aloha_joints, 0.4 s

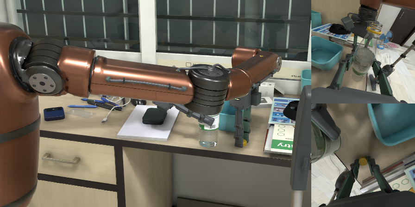R joints 36 76 -22 60 -102 87 -86, 570 -641 22, 0 0 -100, 95 -30 0, 30. L joints 77 -22 -50 46 72 -32 147, 545 -537 103, 2 -92 -39, -100 -3 0, 60. Torso joints 251. Camera -841 -819 713, 88 29 -37, 31 -95 -3
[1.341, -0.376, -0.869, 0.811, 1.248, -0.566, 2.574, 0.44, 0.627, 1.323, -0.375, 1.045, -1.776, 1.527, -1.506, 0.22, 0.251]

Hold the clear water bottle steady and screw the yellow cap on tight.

[1.339, -0.375, -0.870, 0.815, 1.244, -0.567, 2.579, 0.39, 0.627, 1.323, -0.375, 1.046, -1.776, 1.527, -1.506, 0.15, 0.251]
